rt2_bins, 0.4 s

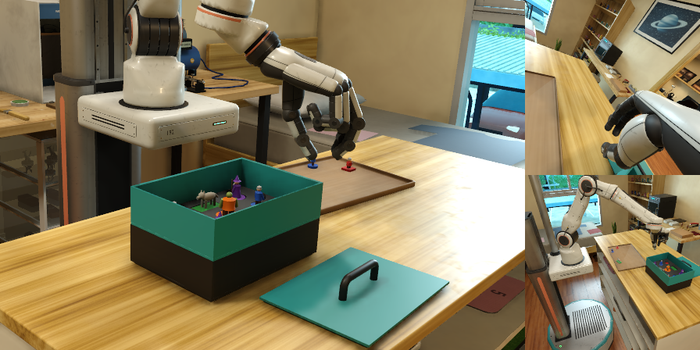R 673 -120 1012, 15 13 -98, 74 64 20, 24, tips 21 44 177, 34 89 178, 8 89 178, -14 57 94, -30 55 84. Base. Camera 1324 -1031 1314, -62 72 -31, 74 67 6

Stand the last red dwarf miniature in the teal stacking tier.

0 122 202 119 140 115 99 210 128 128 128 128 128 128 128 128 128 128 128 128 128 128 128 128 128 128
